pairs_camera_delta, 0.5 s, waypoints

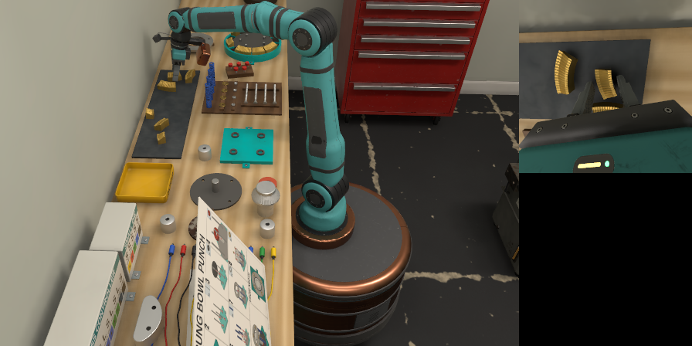R -328 -382 1955, -23 75 62, -18 -66 73, 41. Camera 1061, 1 -74 -67

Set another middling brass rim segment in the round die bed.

position x=+0 y=+0 z=+0 grip=-40
